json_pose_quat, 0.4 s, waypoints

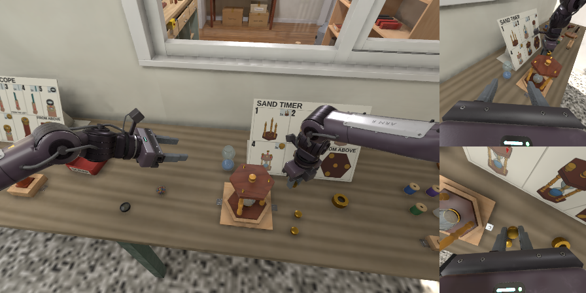R 555 -210 905, 0 0 -100, 51 -86 0, 24. L 525 173 1073, 48 -70 -53, -82 -57 0, 64. Base. Head 6 47. Camera 136 9 1520, 68 7 -73, 10 -99 0
{"right": {"position": [0.555, -0.210, 0.905], "rotation": [0.002, -0.964, -0.266, 0.002], "gripper": 0.024}, "left": {"position": [0.525, 0.173, 1.073], "rotation": [0.225, 0.776, -0.404, 0.428], "gripper": 0.064}, "base": [0.000, 0.000, 0.000], "head": [0.104, 0.819]}

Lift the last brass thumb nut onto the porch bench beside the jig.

{"right": {"position": [0.555, -0.225, 0.842], "rotation": [0.000, -0.989, -0.151, 0.000], "gripper": 0.015}, "left": {"position": [0.525, 0.173, 1.074]}}
